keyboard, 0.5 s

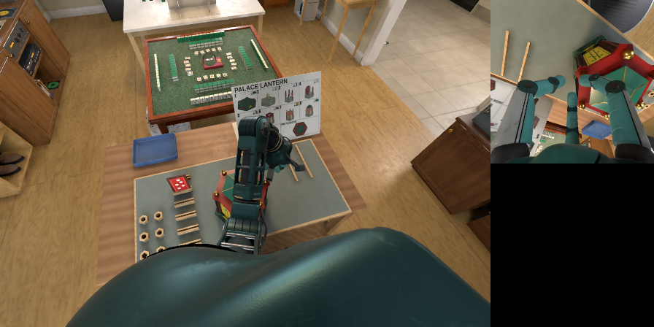R 90 659 397, 0 100 0, -97 0 -26, 27, tips 0 -21 152, 19 11 152, -19 11 152. Base. Head -37 57. Camera 893, 0 84 54, 100 0 0

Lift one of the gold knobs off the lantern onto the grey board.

> d1 r4 s27 k1 e2 l1 x11 thumb 0 3 -1 index -4 -2 -1 middle 3 -2 -1
